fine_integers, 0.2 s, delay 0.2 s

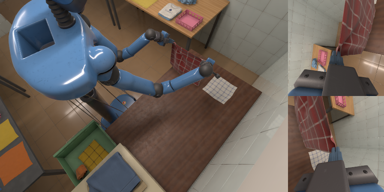R 725 -308 363, 66 43 -62, 62 17 77, 2. L 639 8 349, 78 -11 -61, -62 -17 -76, 2. Base. Camera 80 -686 1232, 14 41 -90, 87 -49 -8
72461,-30765,36283,14355,21175,11466,168,63880,804,34884,-18322,16365,-10016,179,0,0,0

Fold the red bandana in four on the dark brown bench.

71724,-30858,35912,14509,21359,11221,15,63135,702,34523,-18476,16310,-9961,42,20,6,0
